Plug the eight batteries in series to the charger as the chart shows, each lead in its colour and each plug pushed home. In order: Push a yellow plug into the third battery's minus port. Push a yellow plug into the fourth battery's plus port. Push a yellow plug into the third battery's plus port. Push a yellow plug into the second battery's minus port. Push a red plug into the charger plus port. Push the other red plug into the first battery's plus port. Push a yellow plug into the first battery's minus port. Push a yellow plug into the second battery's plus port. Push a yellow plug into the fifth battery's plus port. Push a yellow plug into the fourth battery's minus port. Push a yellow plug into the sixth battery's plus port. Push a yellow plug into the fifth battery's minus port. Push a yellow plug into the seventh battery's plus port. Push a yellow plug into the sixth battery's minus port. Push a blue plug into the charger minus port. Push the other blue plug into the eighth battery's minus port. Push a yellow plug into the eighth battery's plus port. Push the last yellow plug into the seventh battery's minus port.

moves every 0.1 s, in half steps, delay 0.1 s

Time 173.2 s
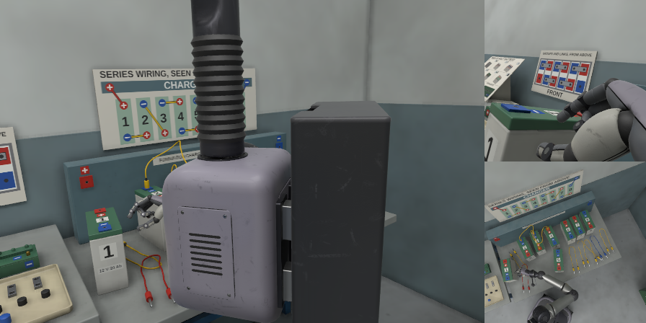C512 R427581462423552463436439547018t513518605i513560605m505537562r492534555e546568447

R505540513471572446500e461354583
R505544513474570441500e436394576
R507546514476566433500e423432569
R509548516477564431500
R511550517477558431500
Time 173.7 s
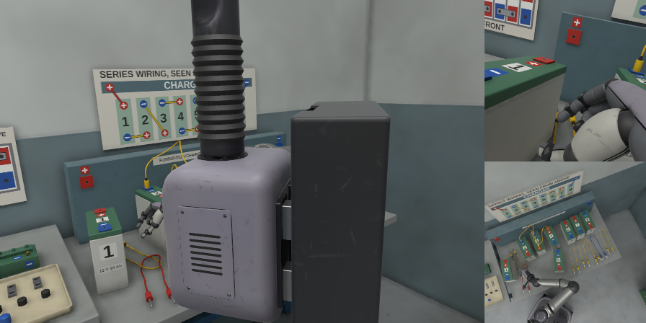C512 R429589466433573486453473584018t513518605i513560605m505537562r492534555e540541462

R509568512480548442500
R506584510484536453500
R503584507490524471500
R501568504
R500542502
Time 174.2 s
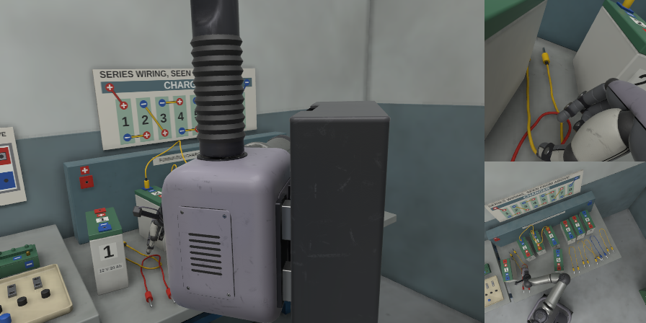C512 R431604470461592492478499597018t513518605i513560605m505537562r492534555e522540472

R500520500
hold
hold
hold
R498514500500500498500
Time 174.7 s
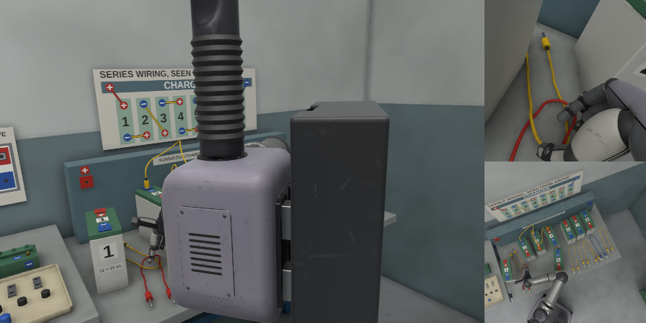C512 R431609470463593492480500598018t513518605i513560605m505537562r492534555e518540473

R496530501
R496542501
R494544499
R497536497
R498524498
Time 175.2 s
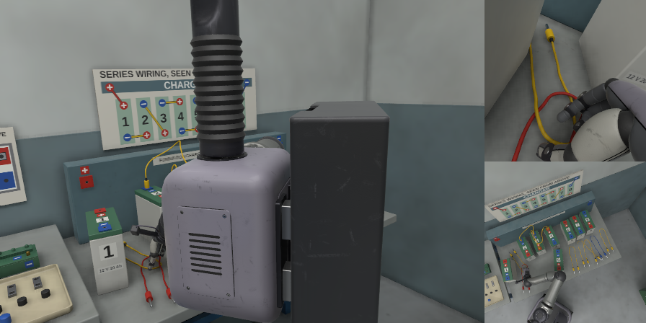C512 R431616470464593492480500598018t513518605i513560605m505537562r492534555e515541474

hold
hold
hold
hold
R498502498t500506500i500496500
R498504498
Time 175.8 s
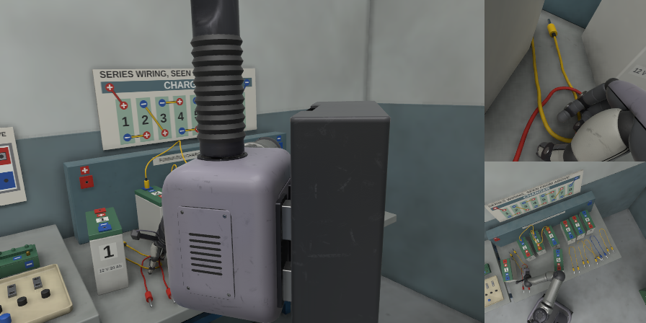C512 R431618470464593492480500598017t513518605i513560605m505537562r492534555e513541474

Ri500496500
R498504498t499506500i500495500
R498504500502502500500
R498504500t499506499i500495500
Rt499507499i500495500
